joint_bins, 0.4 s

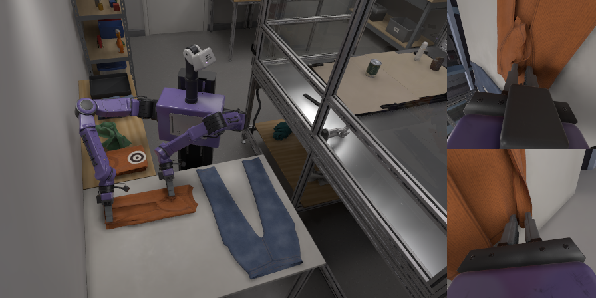R joints 123 58 36 108 53 27 -50, 612 -273 27, 67 22 -71, 64 31 70, 18. L joints 127 -14 56 109 -68 -90 80, 424 -29 33, 64 31 -71, -64 -31 -71, 18. Torso joints 624. Base. Camera 1378 251 1329, -71 -3 -70, -12 99 7

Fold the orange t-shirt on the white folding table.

164 121 106 137 190 160 68 68 116 153 151 134 141 122 114 69 128 128 128 128
